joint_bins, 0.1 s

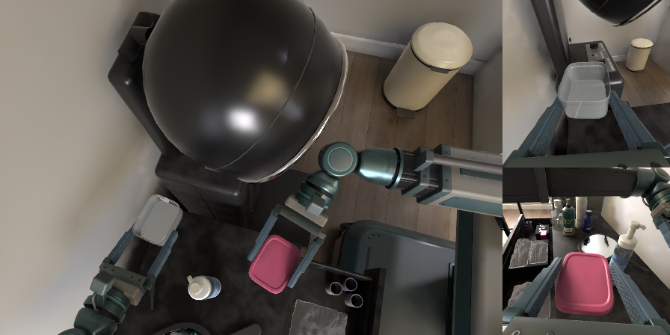R joints -4 11 11 66 -70 98, 538 72 180, 27 88 -38, 96 -29 0, 77. L joints 9 161 193 64 -100 85, 786 68 169, -4 -90 -43, -100 5 0, 68. Torso joints 392. Camera 556 111 796, 12 -34 -93, -96 -27 -2

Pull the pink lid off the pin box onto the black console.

128 128 128 128 128 128 216 128 128 128 128 128 128 186 120
